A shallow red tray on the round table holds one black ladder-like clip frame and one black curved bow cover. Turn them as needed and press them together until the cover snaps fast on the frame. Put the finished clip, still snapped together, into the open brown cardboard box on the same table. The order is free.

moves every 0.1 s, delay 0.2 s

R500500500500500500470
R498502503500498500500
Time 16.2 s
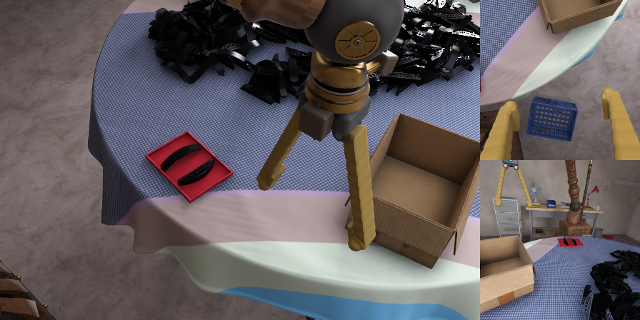C549 R528649352500600500576500435140

R494505508500495500500
R488510516500491500500
R482517523500486500500
R479520527500483500500
R478520529500481500500
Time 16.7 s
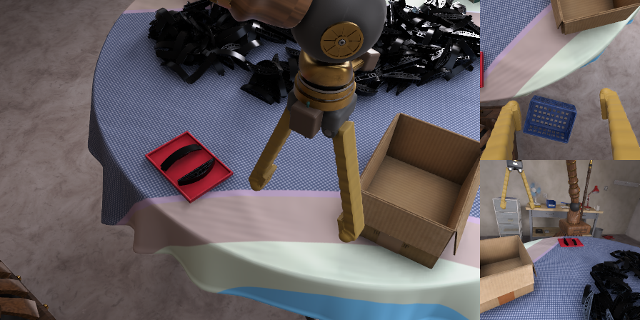C549 R523654358500600500584500446126

R478520529500481500500
R478521529501482501500
R477521528501482501500
R477520528501482500500
R478520529501482500500
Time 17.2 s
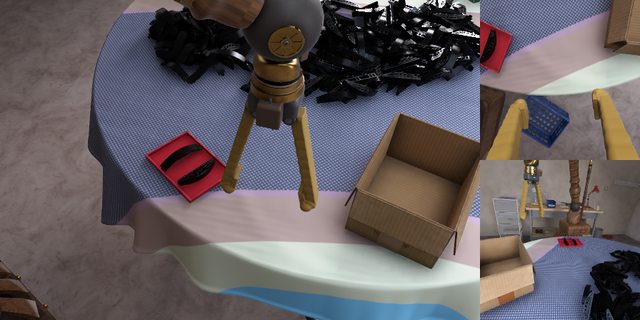C549 R511666374500600499598500479110

R478521529500481500500
R477521530500481501500
R477521529501482501500
R478521528501482500500
R478520529501482500500
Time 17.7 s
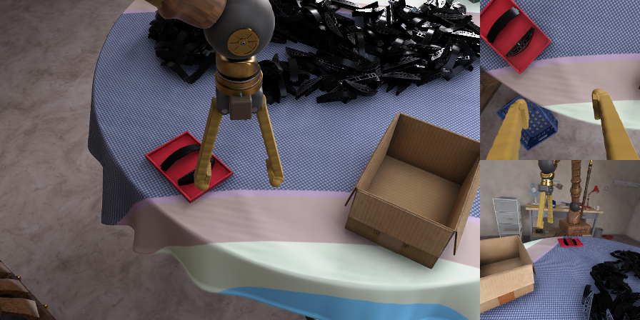C549 R498678390500600499599500514110

R478520529501482501500
R478521529501482501500
R477521529501481500500
R477521529501481500500
R480519526500484500500
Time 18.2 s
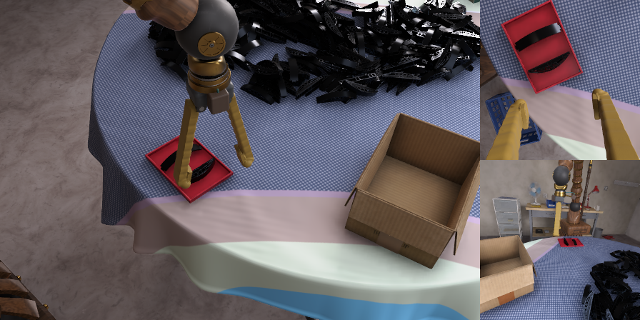C549 R486689406500600500588500548110

R483516523500486501500
R488511515501490501500
hold
hold
hold
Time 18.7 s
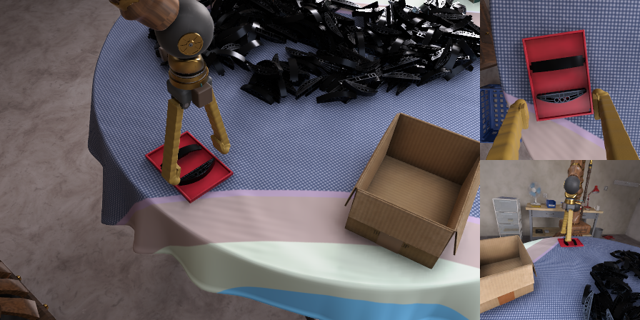C549 R478697416500600500575500566110

hold
R501505501
R502510502
R502515502
R501517502
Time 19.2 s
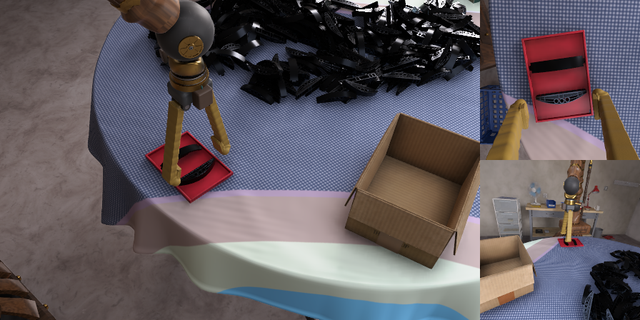C549 R479699416500600500575500566110

R500514501
R500509500
R500504500
hold
hold
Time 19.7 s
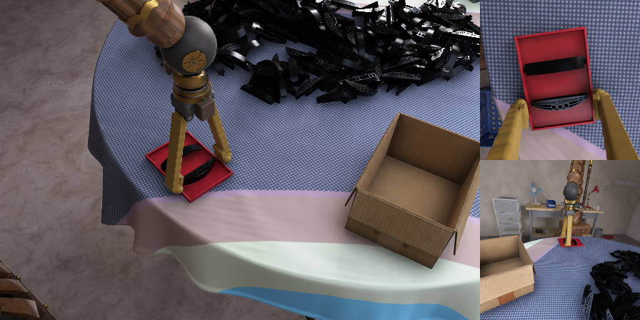C549 R479706416500600500575500566110

hold
R500500500
R500500500500500499485
hold
R501499500500500500500
hold
R500500500
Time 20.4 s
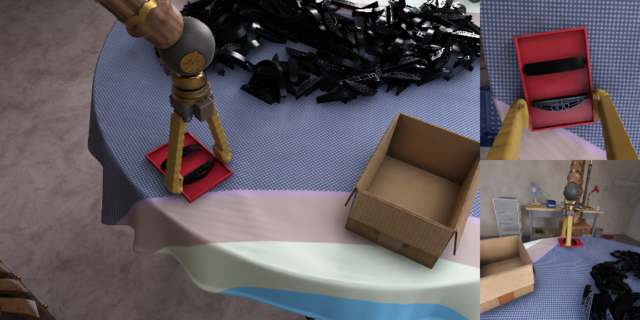C549 R479706416500600500575500566110

hold
hold
hold
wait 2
R500497500
R501493500498500499500
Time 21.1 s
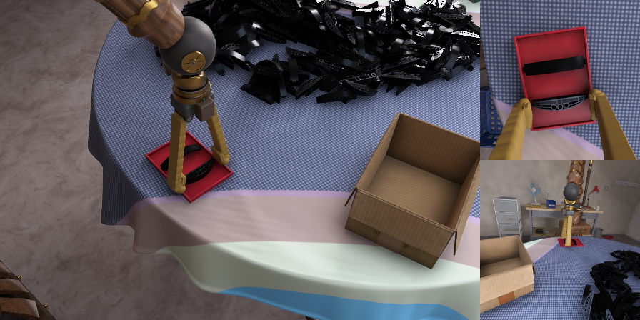C549 R479705416500600500575500566098

R504490499495500496500
R507489497491500492500
R511490496488500490500
R515493496486500488500
R518496496486500488500
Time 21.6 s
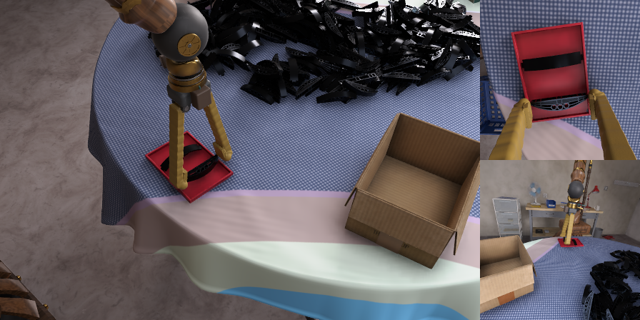C549 R482701415510599489575500566098

R521498495486500488500
R522500494486500488500
R522501494486500487500
R522500494485500487500
R522499494485500487500
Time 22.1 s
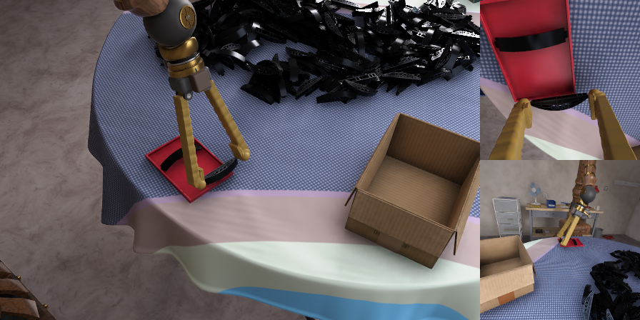C549 R494700412531588464576500565098

R523500494485500487500
R522500494486500487500
R518503495486500487500
R515506497486500488500
R511508497486500489500
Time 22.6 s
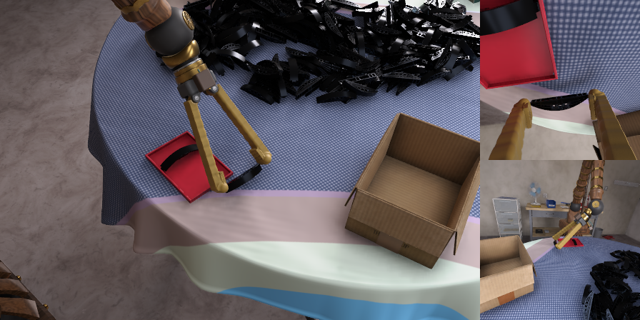C549 R505701410549567444576500565098

R508509498488499490500
R504508499493499493500
R501506499497500497500
R500503500499500499500
hold
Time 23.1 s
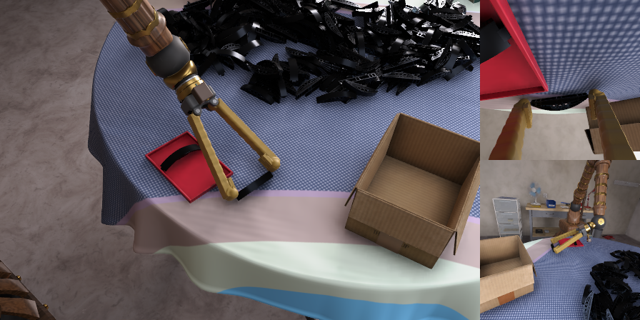C549 R509705409557549434575500566098

hold
hold
R500500500500500500514
hold
hold
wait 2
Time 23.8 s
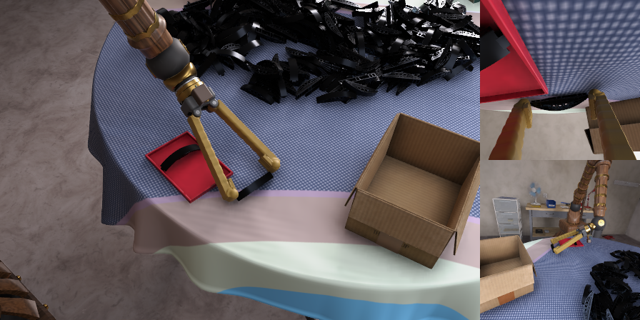C549 R509705409558548434575500566098

hold
hold
hold
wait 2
R500494499501503501460
R499488499503506503460
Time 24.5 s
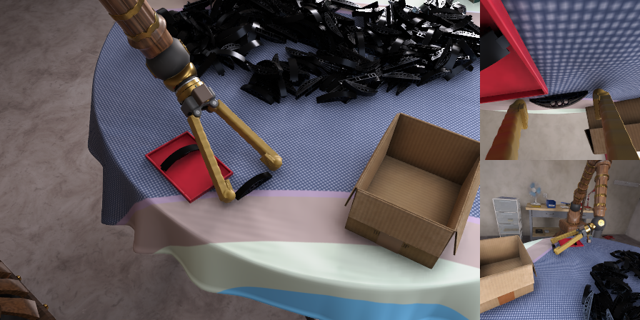C549 R509705409558549434575500566113

R497484501506510504460
R494483502508514505500
R489488504509516506500
R486495506509516506460
R485499507510516505460
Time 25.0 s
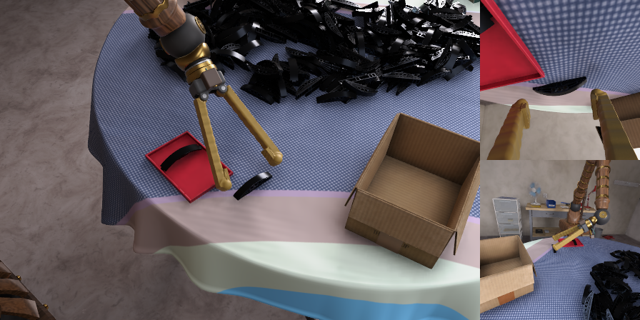C549 R506698410539560431587499549097

R484500507510516504460
R484500508510516503461
R484500508511516503500
R484500508511516503500
R484499507511516502500
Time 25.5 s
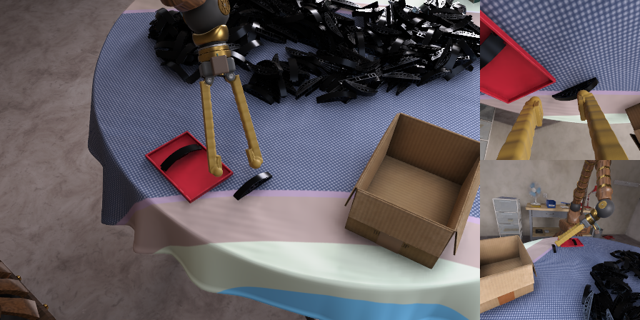C549 R499698413517574434597499524057

R484499507511516501500
R484500508511516501500
R484500508511516500500
R485500508511516499500
R485499508511515499500
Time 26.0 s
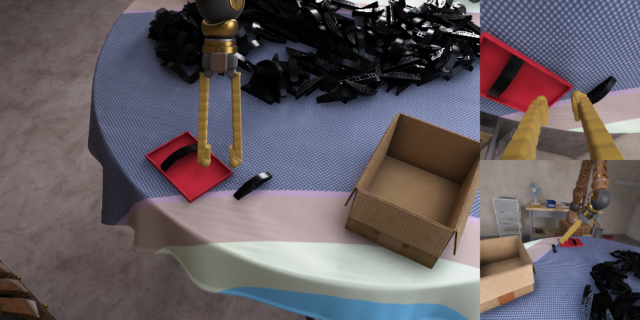C549 R489698418496587451600499491040

R484500508511515499500
R484499508511516498500
R485499508511516497500
R485500508510516496500
R486499508510516495500
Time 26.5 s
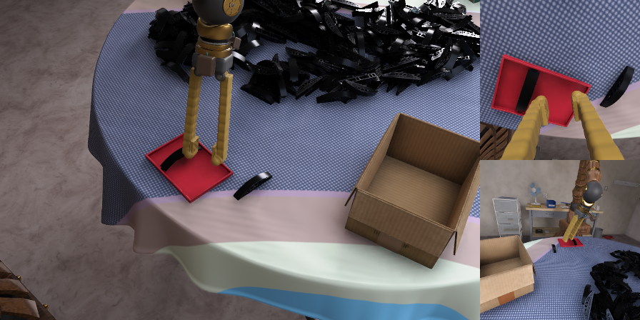C549 R480698423489595471593500462040

R485499508510516495500
R485499508510516495500
R486499508509515494500
R486499508508515493500
R487499507507514494500
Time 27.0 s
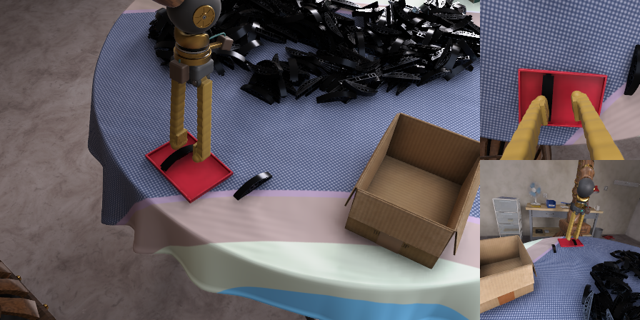C549 R472698427494599491577499436040

R490499505506511495500
R495499503504506497500
R498499501
hold
hold
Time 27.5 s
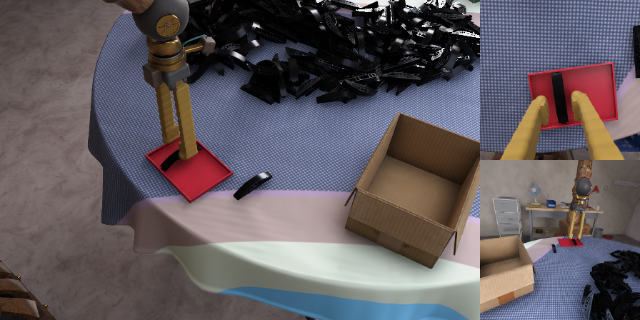C549 R468697430501600500565500424040

R500505499500500501500
R500511499
R500516499
R499517499
R499515499
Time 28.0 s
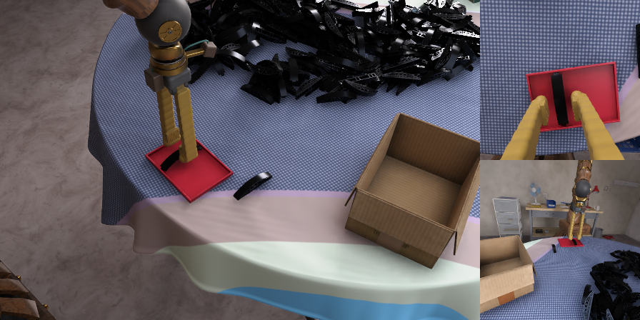C549 R468702429500600500565500424040

R500510500500499500500
R500504500
hold
hold
R500500500500500500472
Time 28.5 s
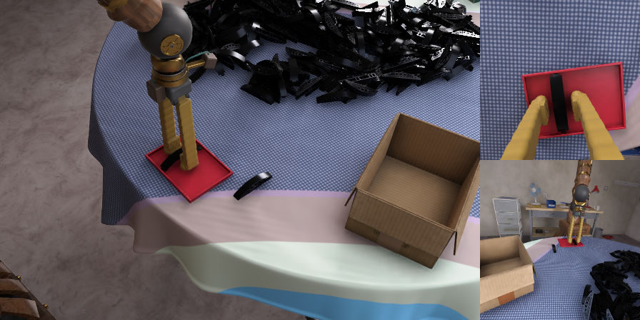C549 R468706429500600500566500425040

hold
hold
hold
hold
hold
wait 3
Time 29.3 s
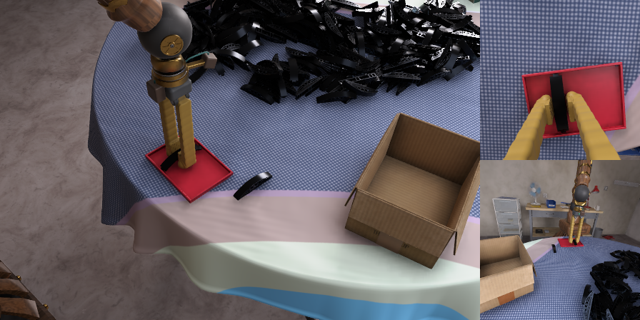C549 R468706429500600500566500425019

hold
R499500500500500500495
hold
hold
hold
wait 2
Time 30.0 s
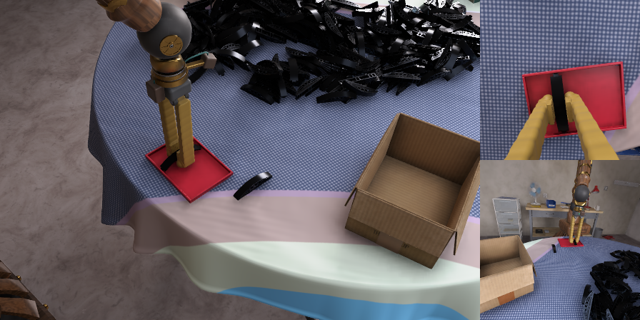C549 R468707429500600500566500425016

R500495500
R501491500
R505486498
R510484495
R522487491
R533492487
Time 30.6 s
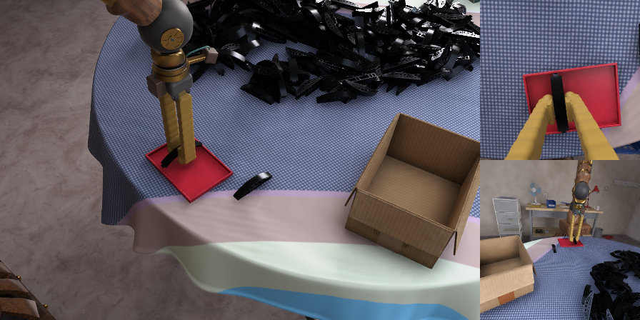C549 R470701428500600500566501425016

R540497483
R544499481
R546501481
R546500481
R544502482
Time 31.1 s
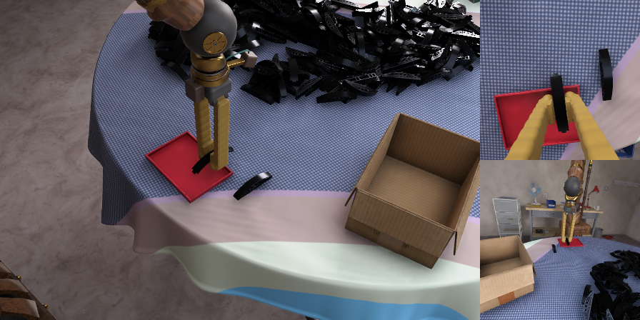C549 R492699419498600501566502425016

R540502484
R529504487
R518505492
R509503497
hold
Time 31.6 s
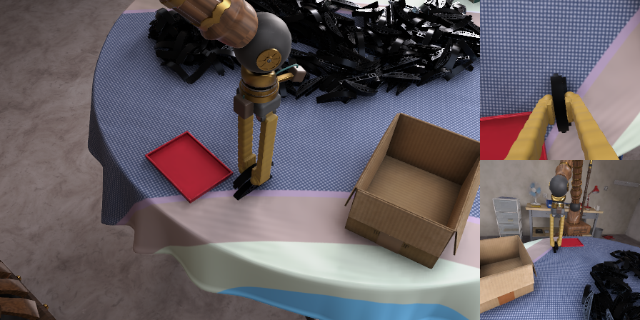C549 R510701412499600501566501425016

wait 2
R500500500
hold
R499501499
R497503498
R495505497
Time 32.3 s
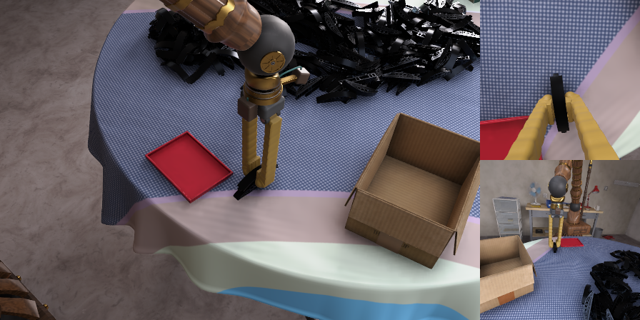C549 R511701412500600500566500425017

R494507496
R495507496
R498507498
R499507499
R500507500
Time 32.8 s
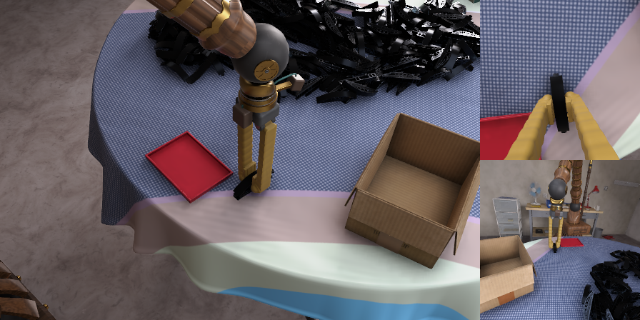C549 R509704410500600500566500425017

R500506500
R500507500
R500508500
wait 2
R500505500
R500502500
R500495500
R500486500
R504475499
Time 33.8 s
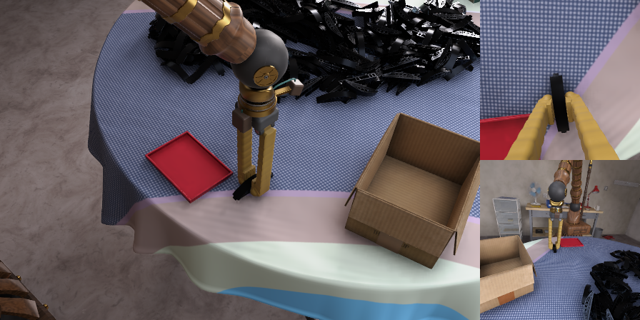C549 R509706410500600500566501425017

R507469499
R511469498
R512475498
R508486499
hold
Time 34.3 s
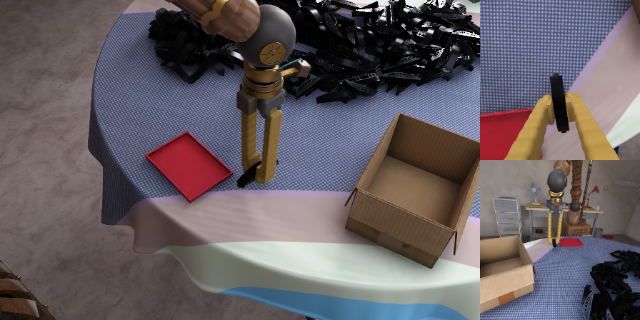C549 R512693409500600500566501425017

hold
hold
hold
R505495499
R511490498
R521483496
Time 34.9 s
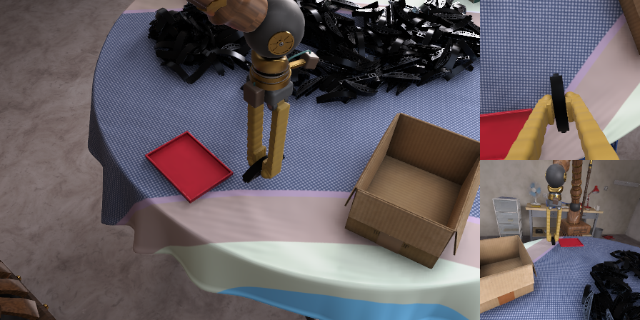C549 R514690409500600500566500425017

R530477495
R537471494499500499500
R540468494
R542468493
R543470492
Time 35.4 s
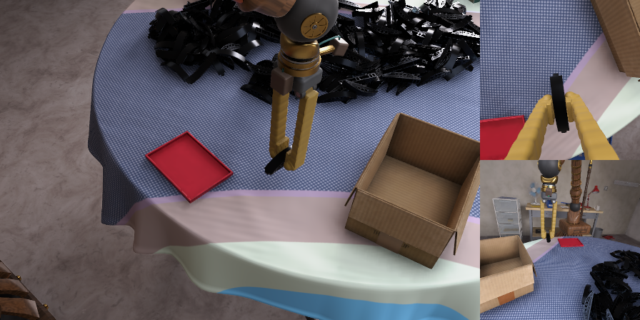C549 R529678407499600500566500425017

R545475492
R547483493
R549491492
R552497491
R553501491
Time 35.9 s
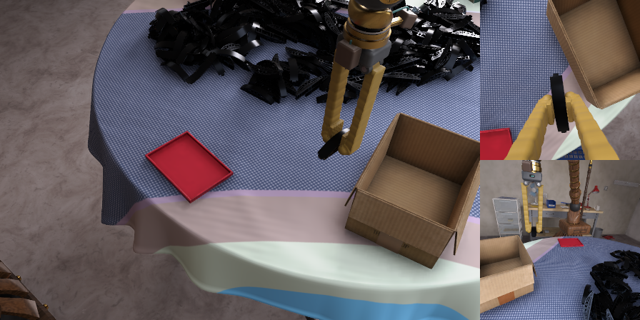C549 R553665403499600499566500425017

R552502491
R549505492
R544509493
R534520495
R523532496
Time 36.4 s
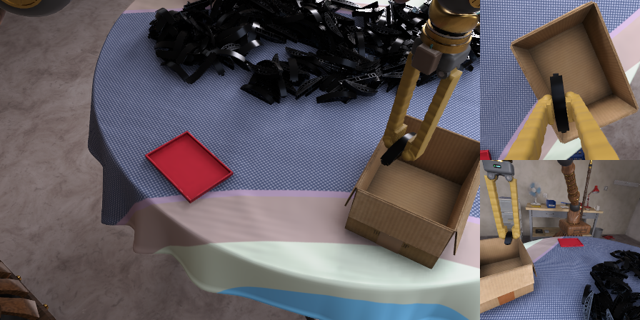C549 R581665398499600499566500425017

R512543498
R504550499
R501552500
R500549500
R500539500
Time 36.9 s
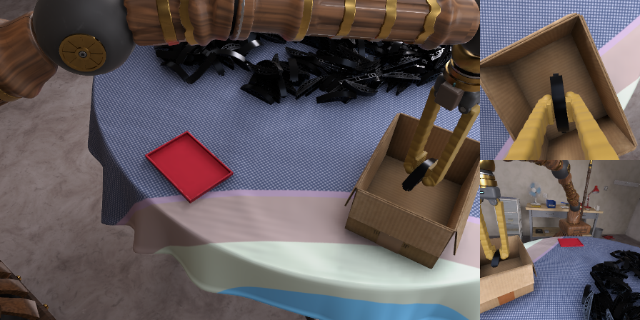C549 R589687397500600499566500425017

R500529500
R500519500
R500512500
R500504500
hold
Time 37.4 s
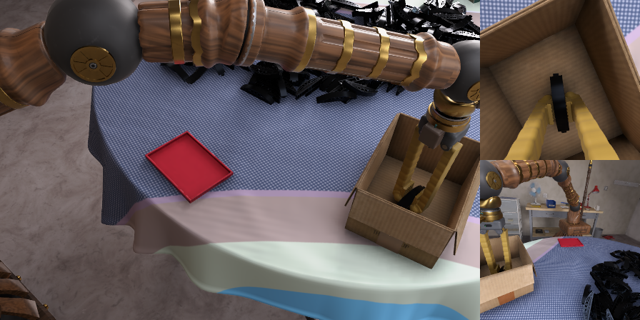C549 R589704397500600499566499425017

hold
hold
R500500500500500500517
hold
hold
hold
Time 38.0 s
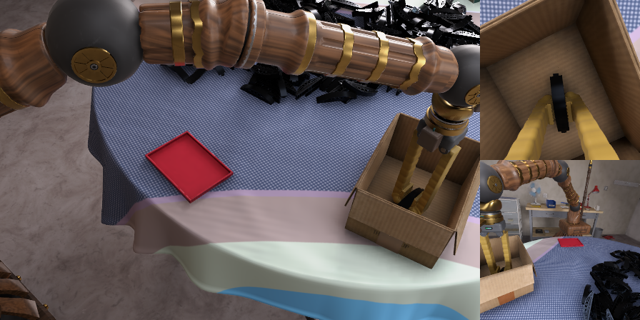C549 R590705397500600499566499425017

hold
hold
hold
hold
R500495500
R500489500
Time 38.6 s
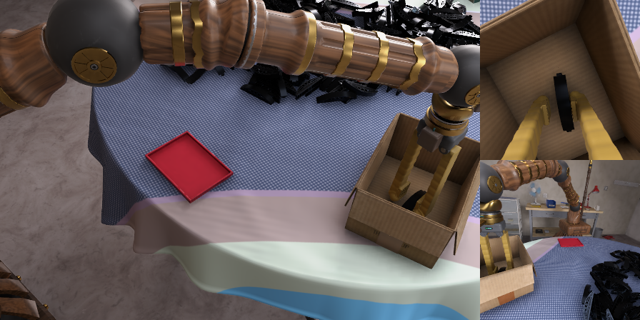C549 R590705397500600499566499425034

R499478500
R499469500
R500460500
R500455500
R500451500
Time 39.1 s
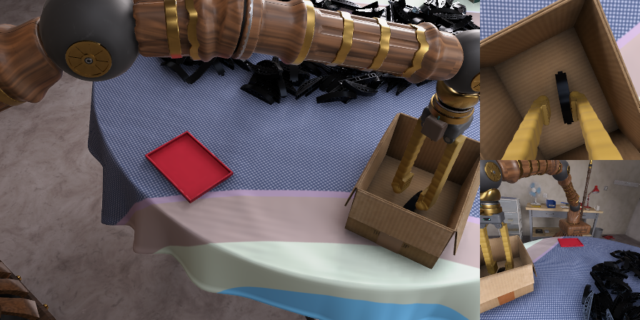C549 R589694397500600499566499425034

R499453500
R499460500
R500469500
R500483500
R500494500
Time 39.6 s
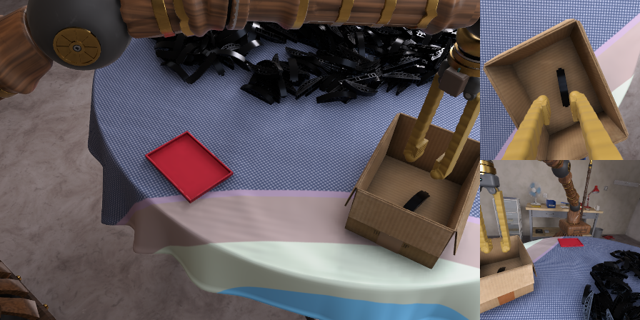C549 R589670397501600499566499425034

hold
hold
hold
hold
hold
